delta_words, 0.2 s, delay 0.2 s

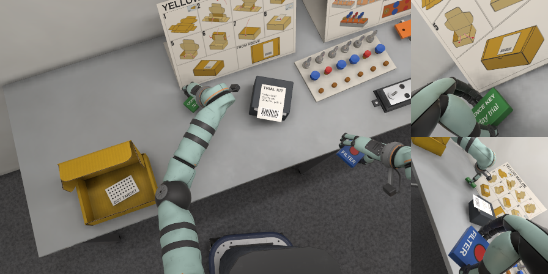R 400 931 221, -3 100 4, -70 -5 71, 51, tips 12 8 105, 18 71 105, 4 72 105. L -31 1051 430, 0 100 0, 74 0 -67, 40, tips 13 -13 104, 18 -66 105, 4 -66 105. Base. Camera 1932, 0 96 28, 100 0 0

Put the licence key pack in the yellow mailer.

R right 0 close 14t501513499i499493500m500494499 L up 76 near 2 cw 6 close 15t501480496i500512498m500507499 B500500500
